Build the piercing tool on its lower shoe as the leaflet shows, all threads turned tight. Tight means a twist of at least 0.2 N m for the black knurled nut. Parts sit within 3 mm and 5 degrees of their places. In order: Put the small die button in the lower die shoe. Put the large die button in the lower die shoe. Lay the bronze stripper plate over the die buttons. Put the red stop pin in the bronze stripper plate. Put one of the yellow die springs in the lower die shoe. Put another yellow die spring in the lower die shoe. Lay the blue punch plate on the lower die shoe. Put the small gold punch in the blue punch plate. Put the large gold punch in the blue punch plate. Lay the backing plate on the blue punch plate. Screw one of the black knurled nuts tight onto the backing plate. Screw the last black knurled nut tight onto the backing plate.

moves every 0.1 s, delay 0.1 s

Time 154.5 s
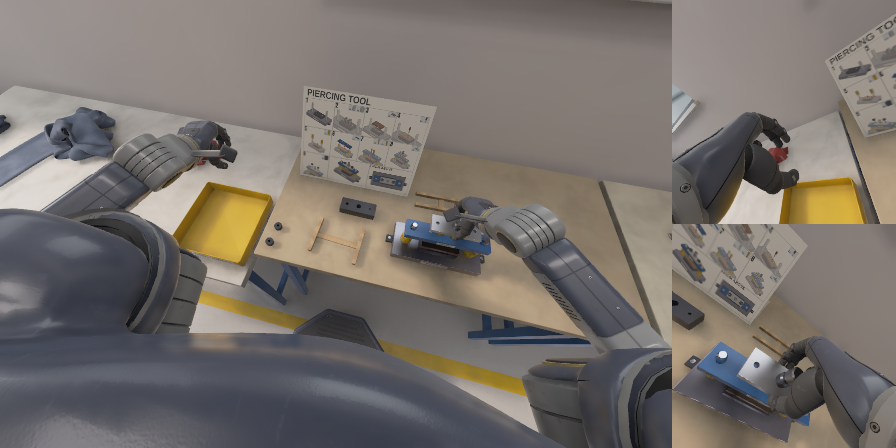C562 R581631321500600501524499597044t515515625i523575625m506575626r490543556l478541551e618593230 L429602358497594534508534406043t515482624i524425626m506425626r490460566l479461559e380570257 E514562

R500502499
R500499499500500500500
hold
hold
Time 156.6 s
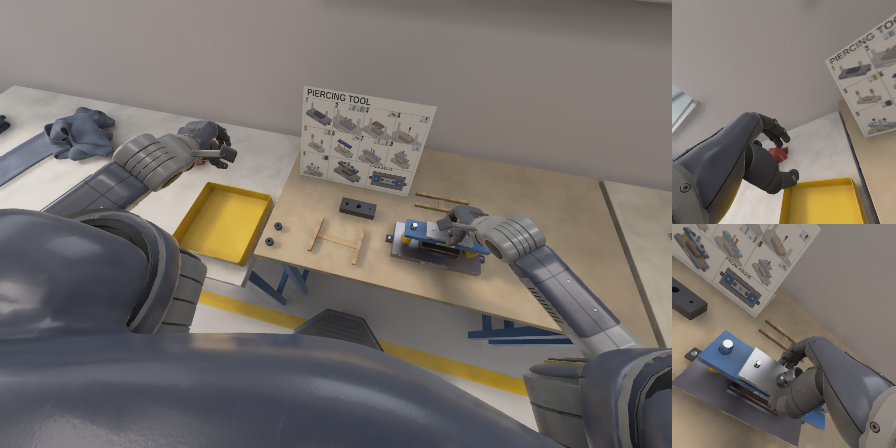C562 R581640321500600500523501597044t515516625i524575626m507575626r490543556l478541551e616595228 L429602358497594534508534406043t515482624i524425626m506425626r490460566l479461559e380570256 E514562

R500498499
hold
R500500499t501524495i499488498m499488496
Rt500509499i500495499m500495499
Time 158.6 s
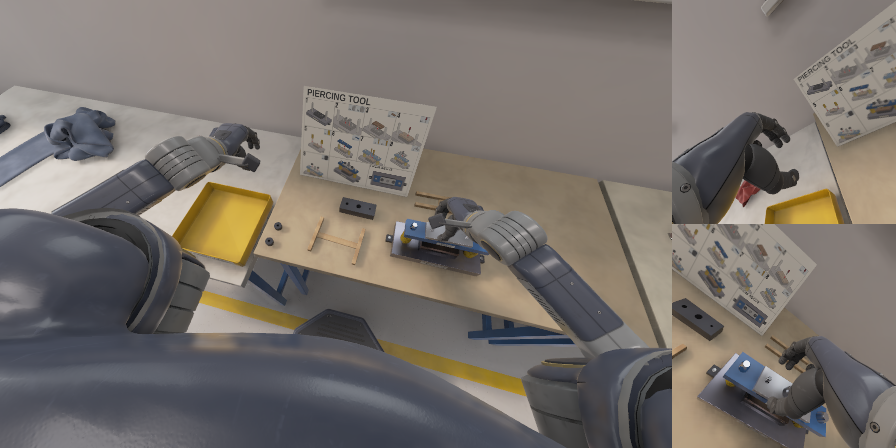C562 R564628321495599510517491598050t515513625i524579626m506578626r490540566l478539559e615598233 L448607360505594533486534407043t515482624i524425626m506425626r490460566l479461559e380572268 E514562

R435501499512491504500t500506499i500497499m500496499r500500499 L512502499e502503509
R435504499512490503500t500502500i500499500m500500499r501500500 L507501499501501500500e501502506
R436506500510490502500t500505499i500497500m500498499r501500500 Le501502503
R436506501509490501500t500499500i500500501m500502500r500500501
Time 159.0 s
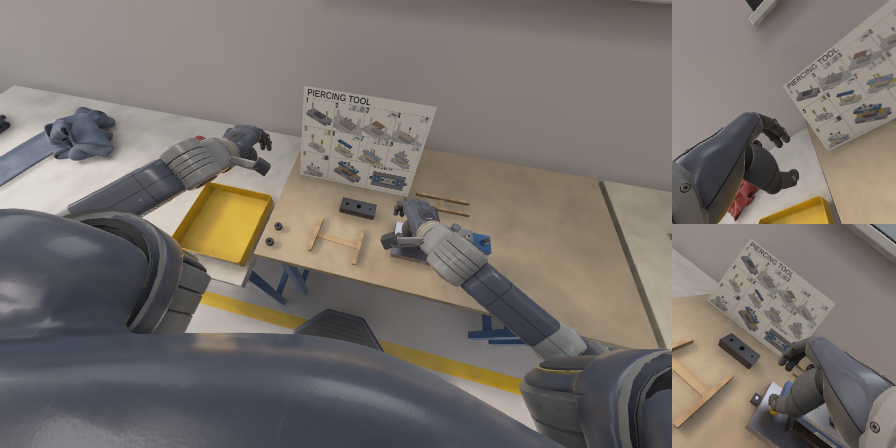C562 R536629322488596525504475597045t515517624i524577625m506577625r491540566l479539559e604609241 L452608361506594534483534408043t515482624i524425626m506425626r490460566l479461559e381573271 E514562

R435506501507490500500t500499500
R436506501505490499500i500501500
R444505501503491498500
R454503501501492498500e454520506
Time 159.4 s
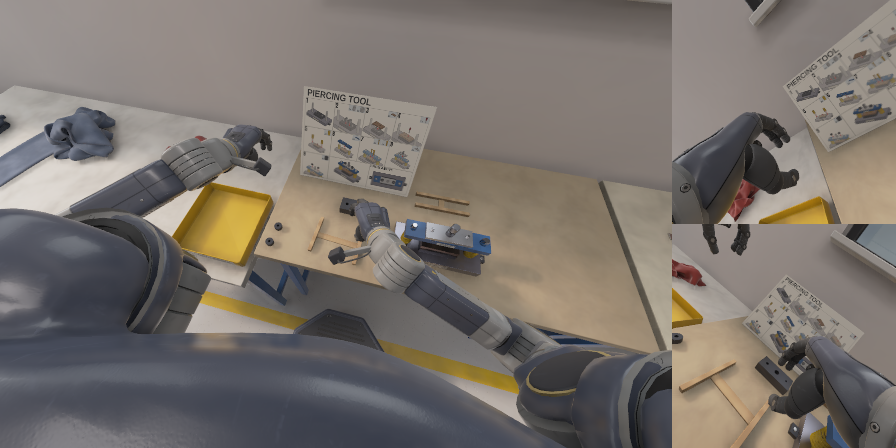C562 R509632323486594531490468594047t515516624i524577625m506578625r490540566l479539560e586620249 L452608361506594534483534408043t515482624i524425626m506425626r490460566l479461559e382573271 E514562

R459503501500493497500e458515506
R463504501499494497500e467507515
R465504502498494497500
R467503503497495497500
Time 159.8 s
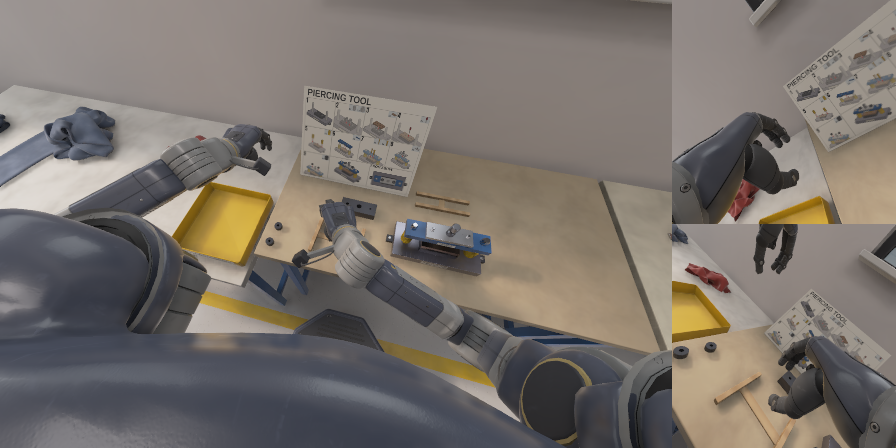C562 R492634324488596527479471593047t515516624i524577625m506578625r490540566l479539560e571623257 L452607361506594534483534408043t515482624i524425626m506425626r490460566l479461559e382573272 E514562

R464502503496495497500
R453503502494493496500
R442505503492492495500e460473553
R437509503491491494500e451469546
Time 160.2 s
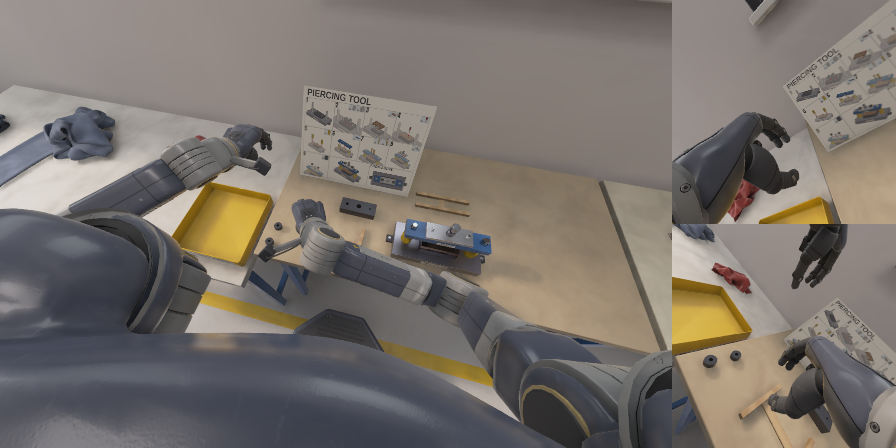C562 R471636325492598517468482593047t515516624i524577625m506578625r490540566l479539560e558614278 L452607361506594534483534408043t515482624i524425626m506425626r490460566l479461559e381573271 E514562

R437513503490492494500e448469533
R446522501490493496500e452475519
R458528501491495497500
R477529500495496498500
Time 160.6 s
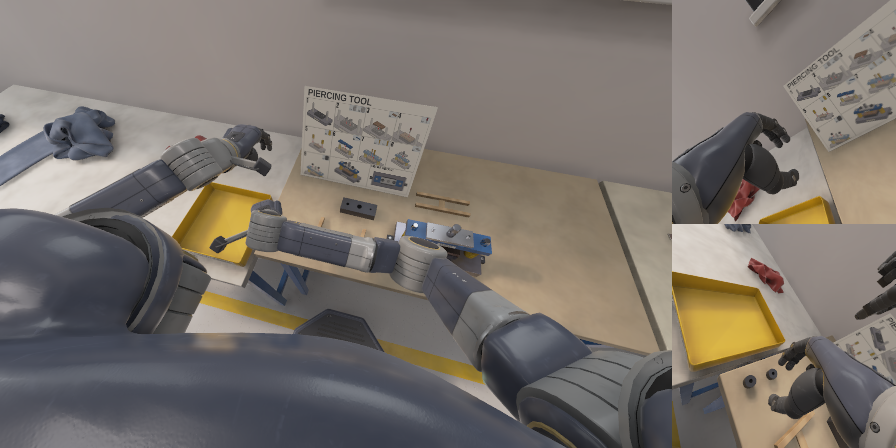C562 R448646325500600501458499591047t515516624i524577625m506578625r490540566l479539560e538603287 L453608361506594534483534408043t515482624i524425626m506425626r490460566l479461559e382573271 E514562

R492524500498498500500
R501517500
R502509500
R501504499
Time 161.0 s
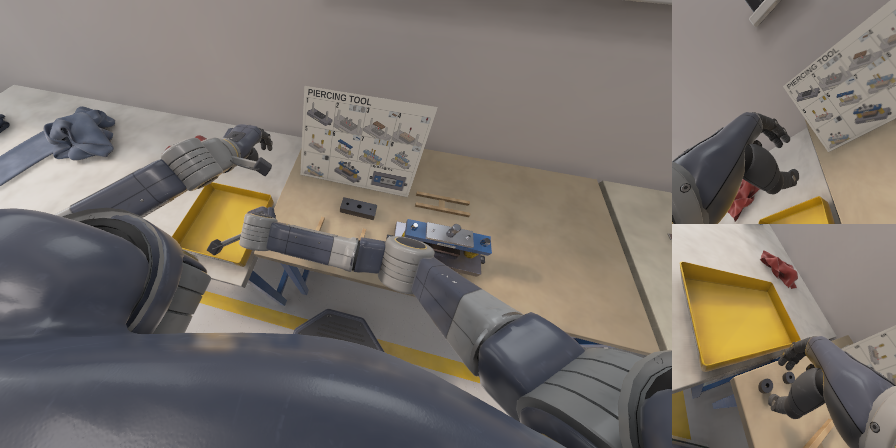C562 R446653326500600499457501590047t515516624i524577625m506578625r490540566l479539560e535604286 L453608361506594534483534408043t515482624i524425626m506425626r490460566l479461559e382573271 E514562

hold
R501500499
hold
hold
